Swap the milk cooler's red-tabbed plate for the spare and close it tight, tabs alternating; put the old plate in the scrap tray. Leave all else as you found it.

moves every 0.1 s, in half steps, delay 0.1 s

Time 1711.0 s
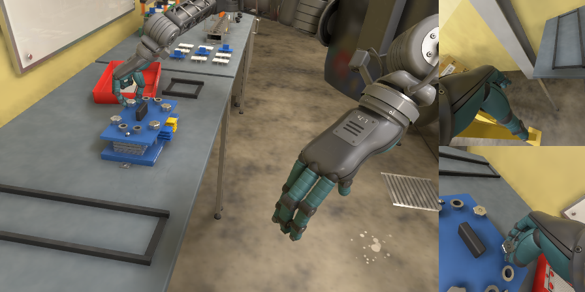C534 R442611471500600501404500473016t515529624i524565626m505554622r490543556e515550553 L539576332501600500585499552096t515512623i521394624m504394625r488393622e632571310

R505500487498488498500t493499500i502498500m500507503
Rt493497499i502500499m500508502
Rt495495499i502502499m500509501
Rt501490500i500508499m501515501r500498504
Rt504491501i499508500m501515501r500499505
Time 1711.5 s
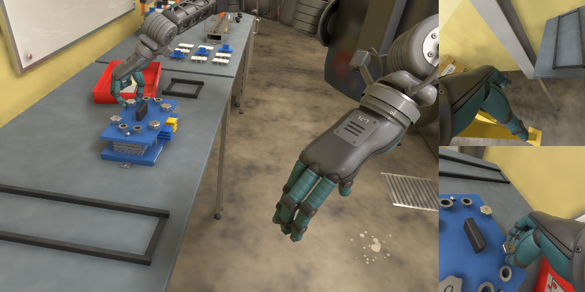C534 R442611469500600500408500462024t510525623i526567625m505563624r490543556e516550554 L539576331501600500585499553096t515512623i521394624m504394625r488393622e633571310

Rt504496501m501509501r500499505
R500502500t504498500i498502500m501501500r500499506
Rt503499500i499500500r500499505
R502490500t503488500i499510500m500509500r500499504
R504464500t502474499i500519500m500520500
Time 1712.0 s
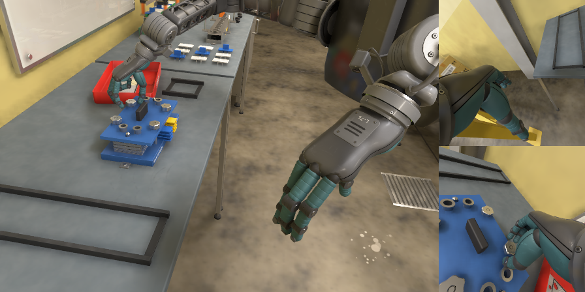C534 R442611469500600500408500462040t515520624i524575625m506575625r490540564e516550554 L539576331501600500585499553096t515512623i521394624m504394625r488393622e633571310

R513438505t501472499r500500501
R531422510t499474497
R552420516t498496500m500503500
R569430518t498506501i500501500
R579438521
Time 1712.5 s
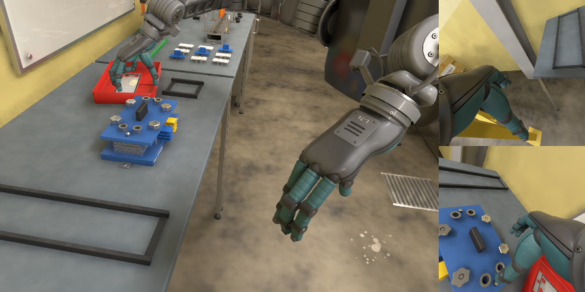C534 R449595471500600500408500462089t516490623i524594625m506594625r490540566e521550558 L539576331501600500585499552096t515512623i521394624m504394625r488393622e633571310

R583440520t500506501
R579444521
R569450518t500501500e534520518
R554462514e524520511
R537474510
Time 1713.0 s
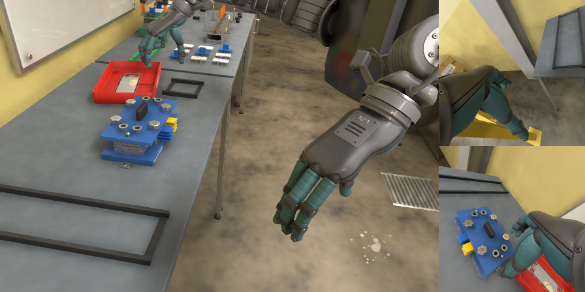C534 R469580477500600500407500462080t515499625i524594625m506594625r490540566e533554565 L539576331501600500585499553096t515512623i521394624m504394625r488393622e633571310

R523484505
R510494503
hold
hold
hold
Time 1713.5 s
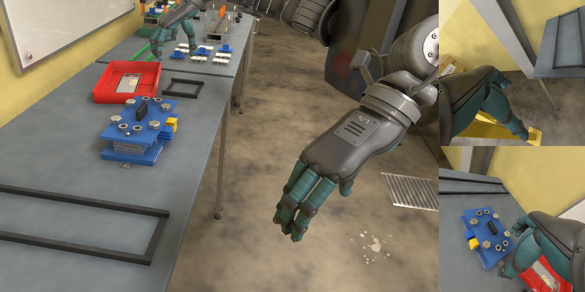C534 R475577478500600500407500462080t515499624i524594625m506594625r490540566e535556567 L539576331501600500585499552096t515512623i521394624m504394625r488393622e633571310

hold
hold
hold
hold
hold
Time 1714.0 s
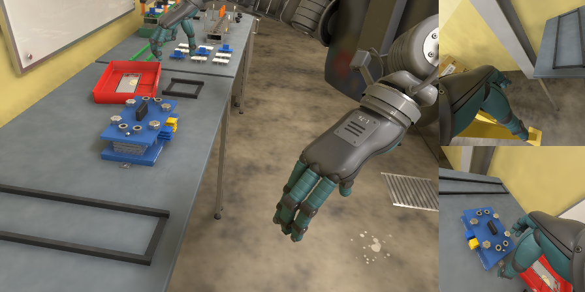C534 R475577478500600500408500462080t515499624i524594625m506594625r490540566e535556567 L539576331501600500585499553096t515512623i521394624m504394625r488393622e633571310

hold
hold
hold
hold
hold
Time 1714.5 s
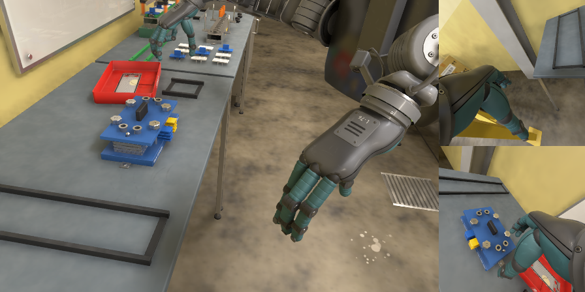C534 R475577478500600500408500462080t515499624i524594625m506594625r490540566e535556567 L539576331501600500585499553096t515512623i521394624m504394625r488393622e633571310

done
